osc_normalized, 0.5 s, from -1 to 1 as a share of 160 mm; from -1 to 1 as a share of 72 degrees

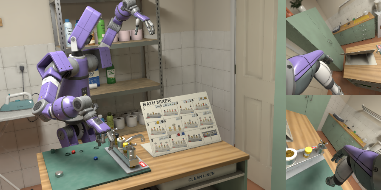R 541 -413 147, 1 0 -100, 100 -8 1, 56, tips 15 12 124, 23 82 125, 7 85 125, -10 40 66. L 348 279 616, 0 0 -100, -100 0 0, 96, tips 15 12 123, 21 -106 124, 4 -106 125, -13 -107 122. Base. Camera 1436 -1414 704, -54 81 -24, 84 54 -7

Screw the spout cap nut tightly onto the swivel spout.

[-0.653, -0.474, -0.303, 0.000, 0.003, -0.224, 0.12, 0.000, 0.023, 0.000, 0.000, -0.023, 0.000, 0.000, -0.018, 0.001, 0.000, 0.003, -0.007, 0.000, 0.000, 0.000, 0.000, 0.000, 0.000, -1.00, 0.000, 0.000, 0.000, 0.000, 0.000, 0.000, 0.000, 0.000, 0.000, 0.000, 0.000, 0.000, 0.000, 0.000, 0.000]
